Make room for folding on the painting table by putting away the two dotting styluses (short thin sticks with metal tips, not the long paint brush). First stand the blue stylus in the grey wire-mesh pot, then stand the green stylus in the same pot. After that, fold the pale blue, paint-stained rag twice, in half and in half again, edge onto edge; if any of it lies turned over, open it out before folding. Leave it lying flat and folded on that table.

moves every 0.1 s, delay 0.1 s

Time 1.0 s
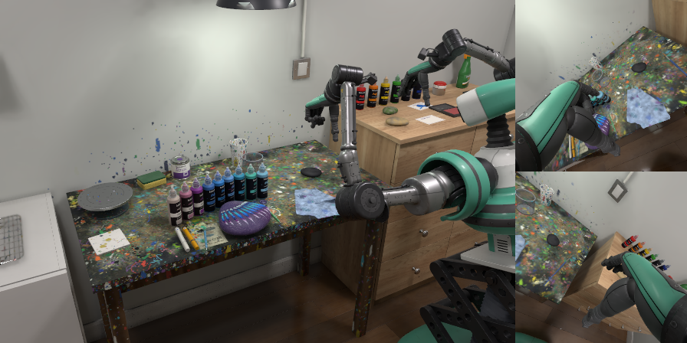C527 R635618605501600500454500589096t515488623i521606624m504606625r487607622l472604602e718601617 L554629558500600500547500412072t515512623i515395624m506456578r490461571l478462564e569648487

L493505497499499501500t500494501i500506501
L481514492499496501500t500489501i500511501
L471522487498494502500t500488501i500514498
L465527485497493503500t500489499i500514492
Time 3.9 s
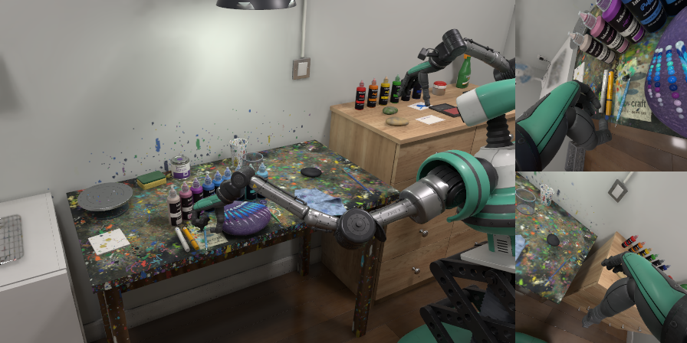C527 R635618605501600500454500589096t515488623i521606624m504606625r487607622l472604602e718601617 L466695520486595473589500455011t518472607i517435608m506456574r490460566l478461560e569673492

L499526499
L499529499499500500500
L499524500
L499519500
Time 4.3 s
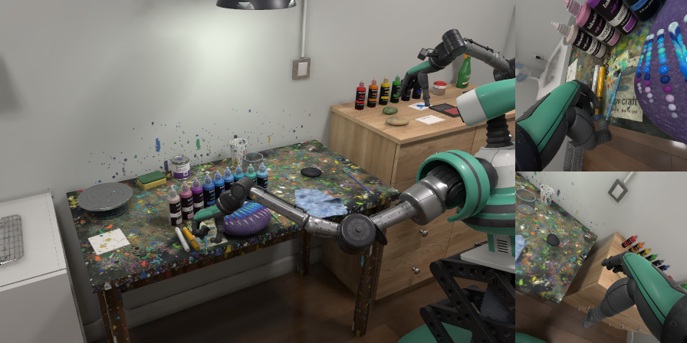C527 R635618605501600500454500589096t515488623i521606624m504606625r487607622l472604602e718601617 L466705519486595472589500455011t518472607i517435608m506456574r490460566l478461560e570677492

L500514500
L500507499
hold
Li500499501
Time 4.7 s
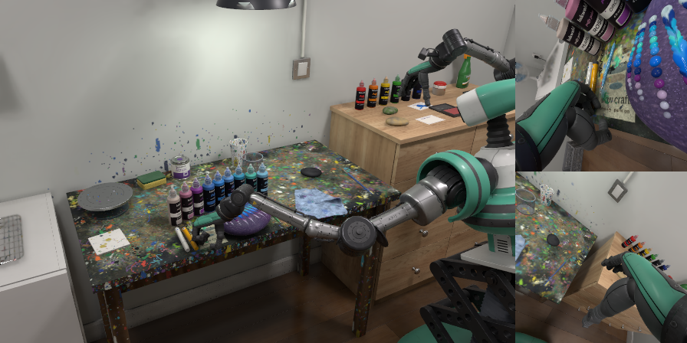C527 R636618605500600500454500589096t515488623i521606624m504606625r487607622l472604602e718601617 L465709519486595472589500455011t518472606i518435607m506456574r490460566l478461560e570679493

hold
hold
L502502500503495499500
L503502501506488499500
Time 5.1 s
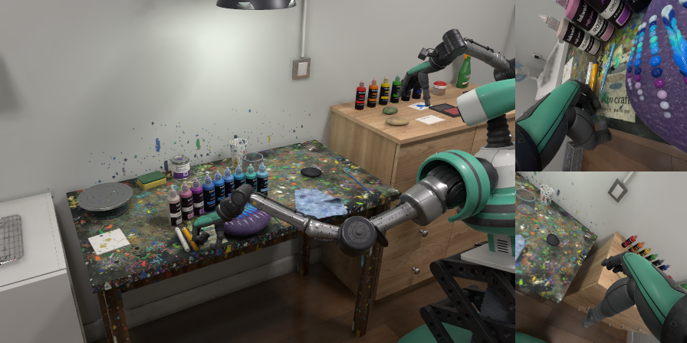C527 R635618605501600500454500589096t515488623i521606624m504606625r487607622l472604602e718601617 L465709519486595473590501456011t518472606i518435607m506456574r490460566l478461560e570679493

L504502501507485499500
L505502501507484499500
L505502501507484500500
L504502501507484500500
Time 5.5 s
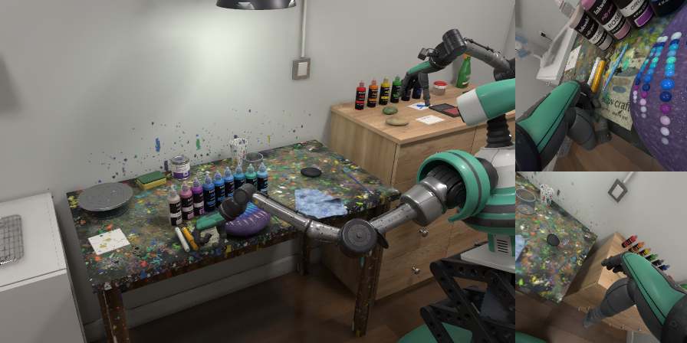C527 R635618605501600500454500589096t515488623i521606624m504606625r487607622l472604602e718601617 L467709520492598481597504477011t517472606i518434608m506456574r490460566l478461560e571681493

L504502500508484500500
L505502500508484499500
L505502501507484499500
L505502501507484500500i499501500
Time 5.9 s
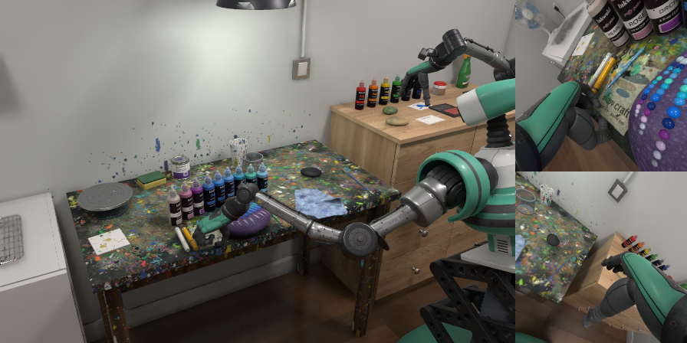C527 R635618605501600500454500589096t515488623i521606624m504606625r487607622l472604602e718601617 L469709521495599491600505501011t517471606i518434608m506456574r490460566l478461560e572684494

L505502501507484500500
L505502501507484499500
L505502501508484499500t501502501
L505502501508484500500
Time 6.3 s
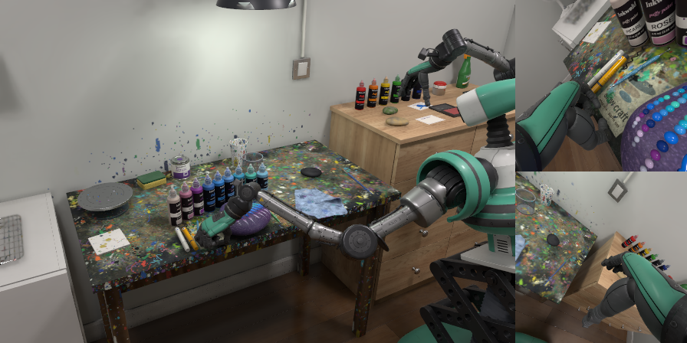C527 R635618605501600500454500589096t515488623i521606624m504606625r487607622l472604602e718601617 L471709522496600501597504524010t517471606i517434608m506456574r490460566l478461560e573686495

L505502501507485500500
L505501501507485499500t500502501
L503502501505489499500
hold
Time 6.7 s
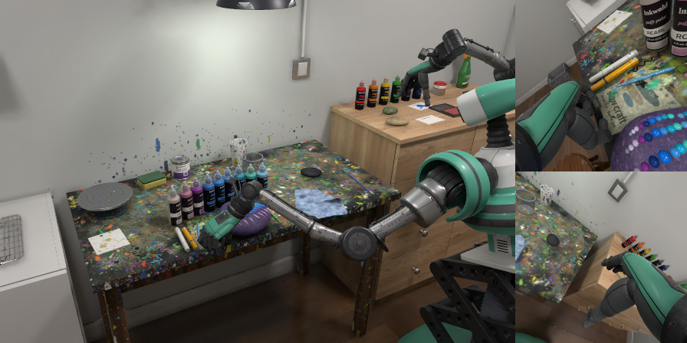C527 R635618605501600500454500589096t515488623i521606624m504606625r487607622l472604602e718601617 L473709522494599511589500545012t518472607i517434608m506456574r490460566l478461560e573688497

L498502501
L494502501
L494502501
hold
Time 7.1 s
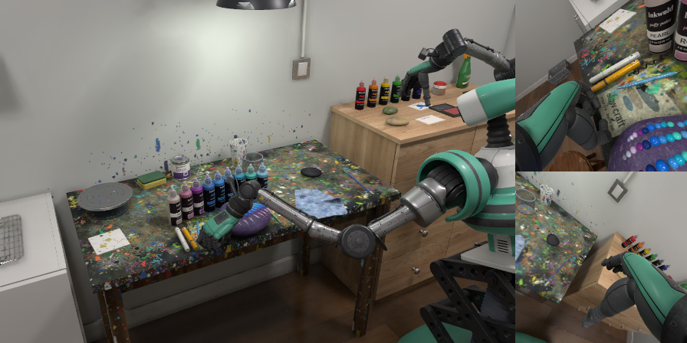C527 R636618605500600500454500589096t515488623i521606624m504606625r487607622l472604602e718601617 L471709523494599511588500547012t517473607i517435608m506457574r490460566l478461560e572688499

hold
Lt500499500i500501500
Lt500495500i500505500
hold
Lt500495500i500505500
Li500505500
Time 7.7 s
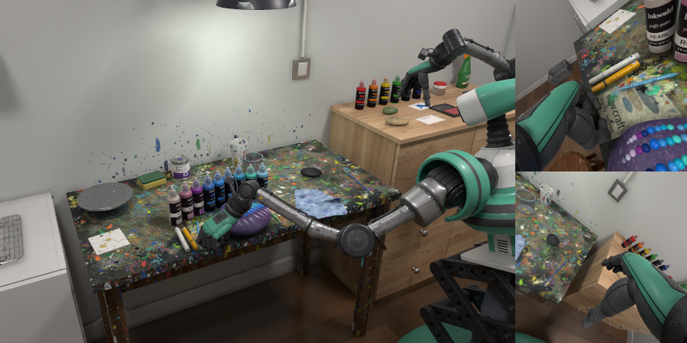C527 R635618605501600500454500589096t515488623i521606624m504606625r487607622l472604602e718601617 L471709523494599511588500547007t517470606i518438608m506457574r490460566l478461560e572687499

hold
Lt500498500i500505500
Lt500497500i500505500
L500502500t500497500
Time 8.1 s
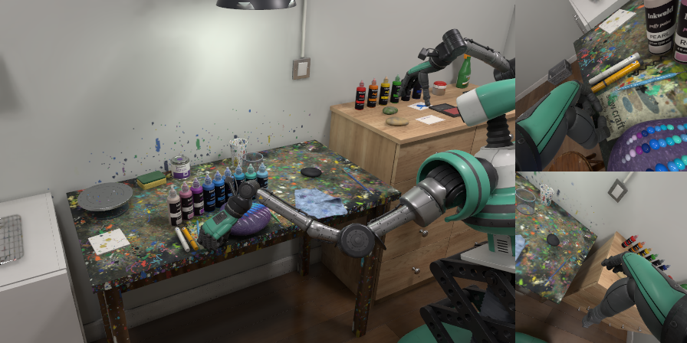C527 R635618605501600500454500589096t515488623i521606624m504606625r487607622l472604602e718601617 L471710523494599511588500547002t517466606i519443607m506457574r490460566l478461560e572687499

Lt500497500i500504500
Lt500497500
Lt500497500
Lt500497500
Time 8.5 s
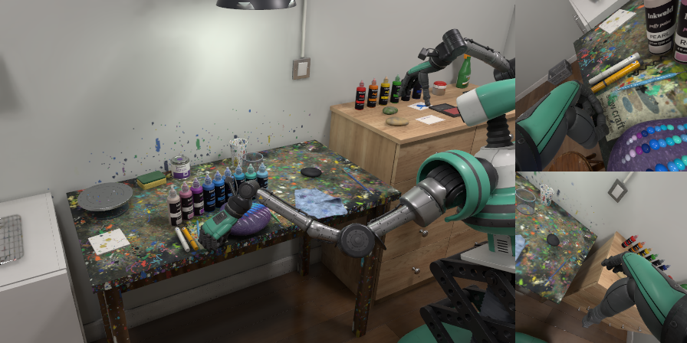C527 R635618605501600500454500589096t515488623i521606624m504606625r487607622l472604602e718601617 L471710523494599511588500547000t517463606i519448607m506457574r490460566l478461560e572687499

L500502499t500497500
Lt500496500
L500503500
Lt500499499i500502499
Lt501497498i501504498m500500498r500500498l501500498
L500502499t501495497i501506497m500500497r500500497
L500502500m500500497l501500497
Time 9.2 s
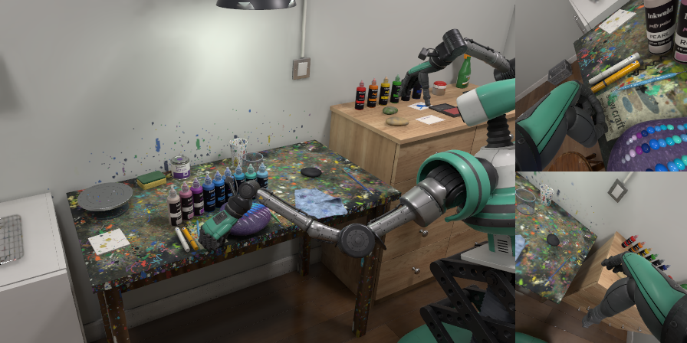C527 R635618605500600500454500589096t515488623i521606624m504606625r487607622l472604602e718601617 L471710523494599511588500547000t517460605i519448607m506457573r490460566l479461559e572687499

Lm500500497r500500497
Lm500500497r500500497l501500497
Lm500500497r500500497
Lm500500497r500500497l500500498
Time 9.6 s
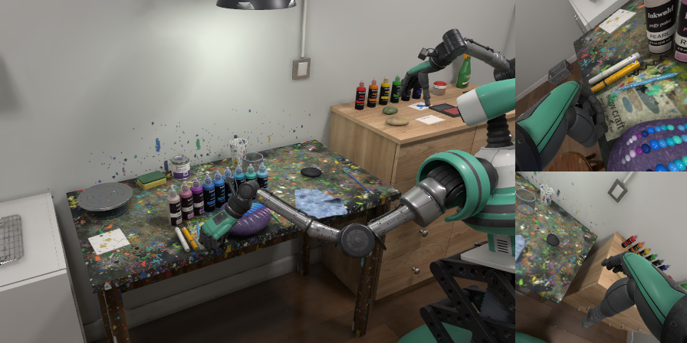C527 R635618605501600500454500589096t515488623i521606624m504606625r487607622l472604602e718601617 L471710523494599511588500547000t517459605i519449607m506456569r490460561l479461555e572687499

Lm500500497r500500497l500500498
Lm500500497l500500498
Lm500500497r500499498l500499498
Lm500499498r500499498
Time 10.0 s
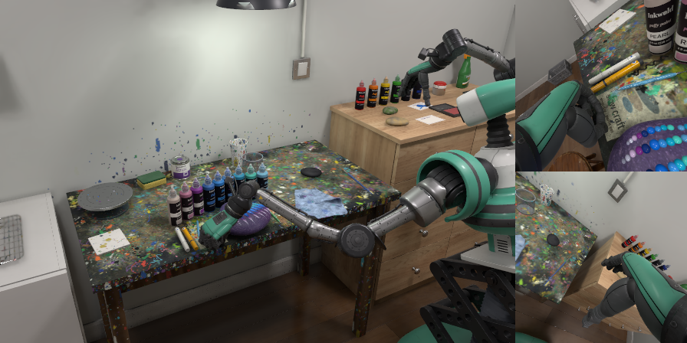C527 R635618605501600500454500589096t515488623i521606624m504606625r487607622l472604602e718601617 L471710523494599511588500547000t517459605i519449607m506456565r490460558l479461553e572687499

Lm500499498l500499499
L500501500r500499499
L497490502t500498499i500502499m500500501r500499501l500500501
L493476506t500505501i499494500m500502504r500501504l501502502
L491473508499505501500t500511502i498487501m500501509r500501507l500501504
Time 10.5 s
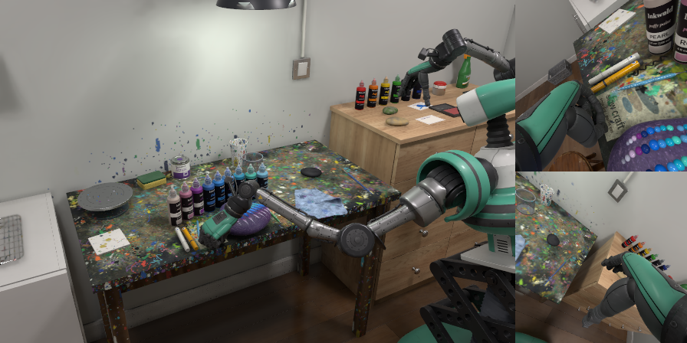C527 R635618605501600500454500589096t515488623i521606624m504606625r487607622l472604602e718601617 L470709523495599511588499547000t517460606i519449607m506455563r490459557l478459552e571686499

L491482507498512501500t500511501i498487501m500500506r499500505
L492490506497516500500m500500503r499500504l500500503
L492494506497517500500m500500502r500500502
L493495506497518500500m500500504r500500502l500500502
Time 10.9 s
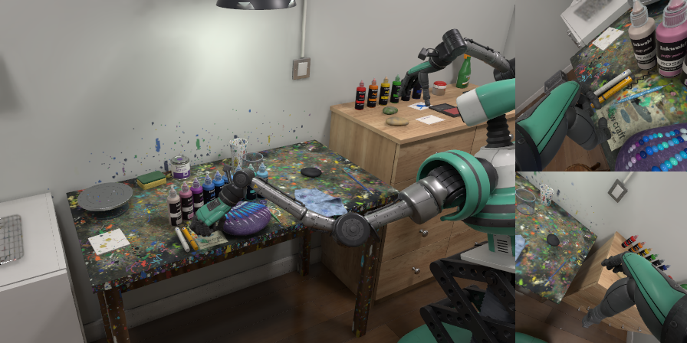C527 R635618605501600500454500589096t515488623i521606624m504606625r487607622l472604602e718601617 L467700526496600509594501533009t517470607i517435608m506457571r490459564l478461556e568680501

L494495506497518500500r500500502
L494496506497518501500l500500502
L493496506498518501500
L493496506498518500500
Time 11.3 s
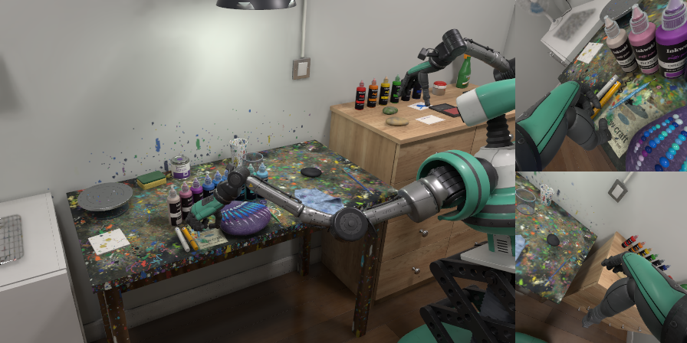C527 R635618605501600500454500589096t515488623i521606624m504606625r487607622l472604602e718601617 L464699528498600504600502507011t517471607i517435608m507457574r490460566l478461558e566676503

L493496507497518500500l501500501
L493497507497518501500
L493497507497518501500
L492498506497518500500
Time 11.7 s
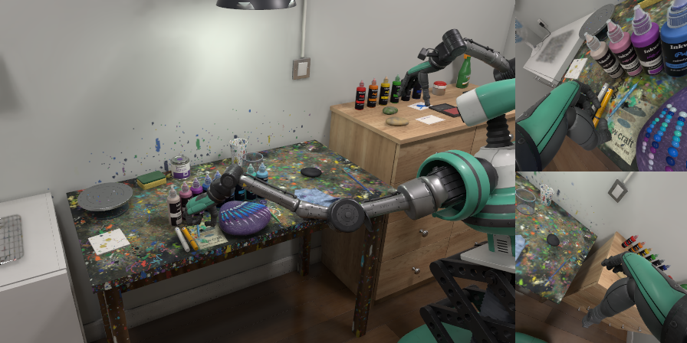C527 R635618605501600500454500589096t515488623i521606624m504606625r487607622l472604602e718601617 L461697531499600501598501480011t517471607i517435608m507457574r490460566l479461560e564671507

L492497506497517500500
L495496505498512501500
hold
hold
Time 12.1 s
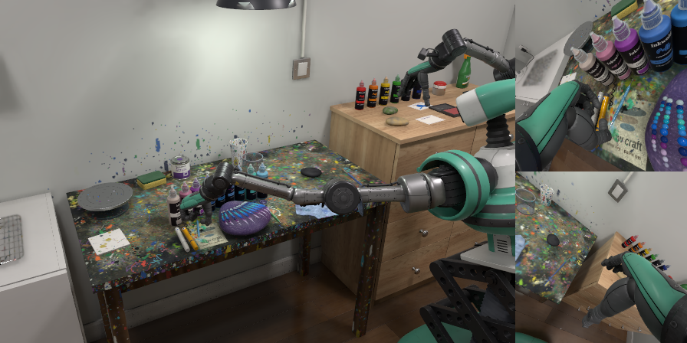C527 R635618605501600500454500589096t515488623i521606624m504606625r487607622l472604602e718601617 L458697533499600497590500457011t517471607i517435608m507457574r490460566l479461560e562660516

hold
hold
hold
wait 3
L501511500
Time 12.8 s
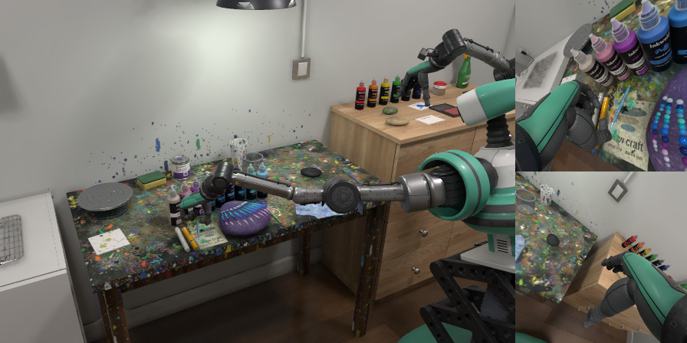C527 R635618605501600500454500589096t515488623i521606624m504606625r487607622l472604602e718601617 L458697533498600497590500457011t517471607i517435608m507457574r490460566l479461560e562660516

L502523500
L502527500
L502523500
L502518500
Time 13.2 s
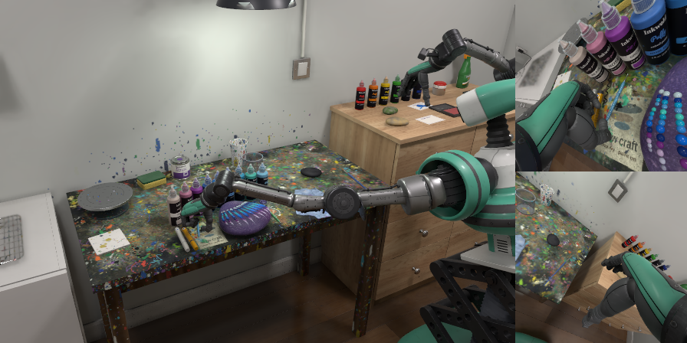C527 R635618605501600500454500589096t515488623i521606624m504606625r487607622l472604602e718601617 L458704533498600497590500457011t517471607i517434608m507457574r490460566l479461560e563666514

L501512500
L501506500
hold
L500502500499500499500
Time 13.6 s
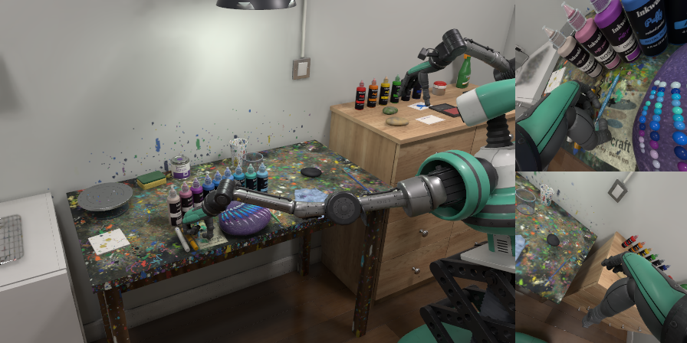C527 R635618605501600500454500589096t515488623i521606624m504606625r487607622l472604602e718601617 L459710533498600497590501457011t517471607i517435608m507457574r490460566l479461560e563669513

hold
hold
L501502500500499500500t500501500
L502502500501492500500i500499501
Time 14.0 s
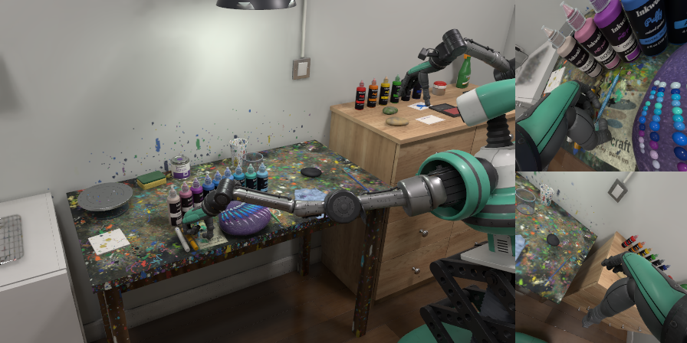C527 R635618605501600500454500589096t515488623i521606624m504606625r487607622l472604602e718601617 L459710533498600496590500457011t517471607i518435607m507457574r490460566l479461560e563668514

L504502500501485499500
L505502500500481499500
L506502500500480499500
L506502500501481499500
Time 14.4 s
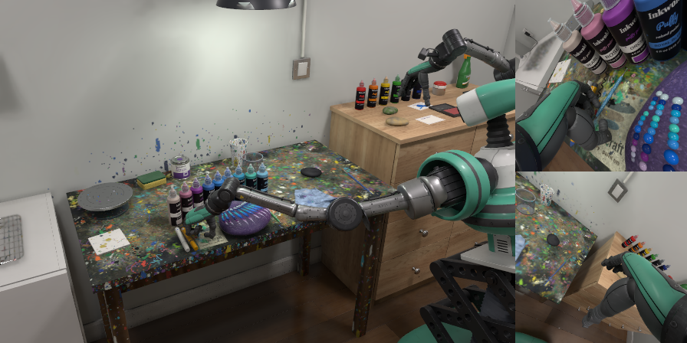C527 R635618605501600500454500589096t515488623i521606624m504606625r487607622l472604602e718601617 L460710534499600497597501474012t517472606i518434607m506457574r490460566l479461560e565673510

L505502501501481500500
L505502501500480500500
L505502501500480499500
L505502501501481499500t500499500
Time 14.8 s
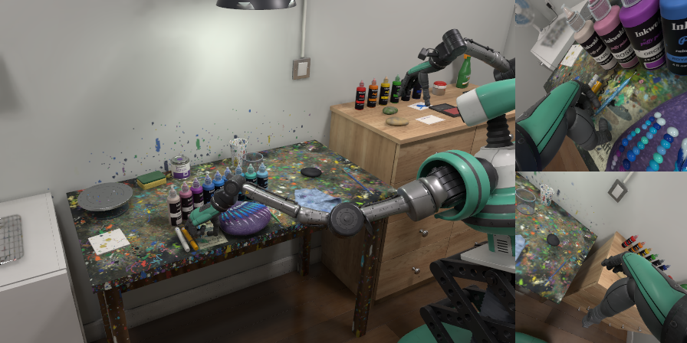C527 R635618605501600500454500589096t515488623i521606624m504606625r487607622l472604602e718601617 L462709534499600499600501503012t517472606i518434608m506457574r490460566l479461560e566677508

L505502501501481499500i499500501
L506502501500480499500
L505502500500481499500
L503502501500489499500t500501500
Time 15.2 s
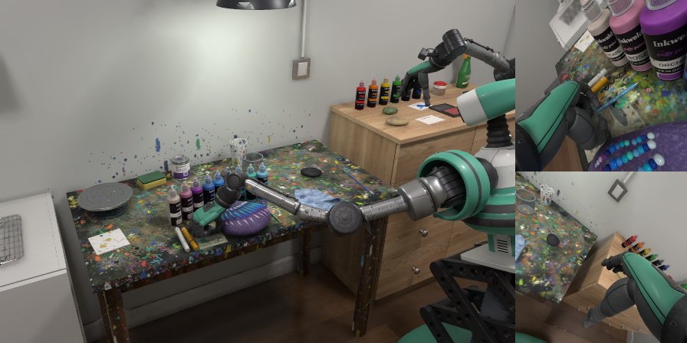C527 R635618605501600500454500589096t515488623i521606624m504606625r487607622l472604602e718601617 L464710534500600500595500531010t517471606i517434607m507457574r490460566l479461560e566677511

Lt501502500
L497502503500499500500
L493502504t501503501
L494501503
